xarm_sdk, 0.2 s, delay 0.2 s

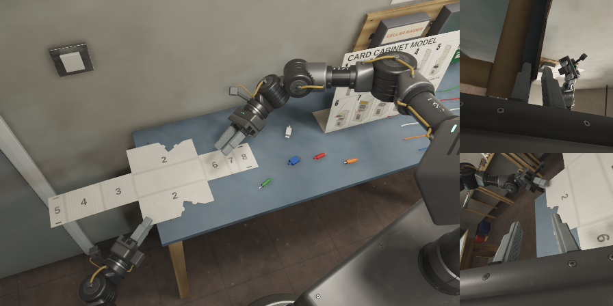R 562 -22 146, -16 90 -40, 80 -12 -59, 44. L 542 237 2, 45 -90 0, 0 0 100, 17. Camera 111 332 979, 42 -36 -83, -58 -82 6
right.set_servo_cartesian([562.0, -21.6, 146.1, -124.4, -44.5, 35.7])
right.set_gripper_position(337)
left.set_servo_cartesian([542.0, 237.5, 1.7, 90.0, 0.2, 26.4])
left.set_gripper_position(131)

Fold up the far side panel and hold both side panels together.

right.set_servo_cartesian([561.6, -20.9, 146.4, -124.4, -44.5, 35.8])
left.set_servo_cartesian([544.2, 232.5, 1.7, 90.1, 0.3, 26.4])
